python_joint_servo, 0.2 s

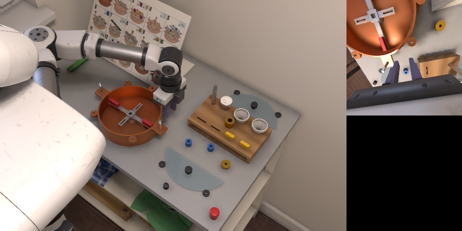R joints -58 95 94 121 88 85 28, 654 -14 925, 0 1 -100, 100 -1 0, 27. Torso joints 676. Base. Camera 10 -496 1949, 49 36 -80, 59 -80 1
arm.servo_j([-1.017, 1.654, 1.639, 2.117, 1.536, 1.479, 0.489])
arm.gripper.move(0.027)
torso.move(0.676)
base.move(0.000, 0.000, 0.000)

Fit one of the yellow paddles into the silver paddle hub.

arm.servo_j([-0.862, 1.654, 1.636, 2.055, 1.529, 1.479, 0.397])
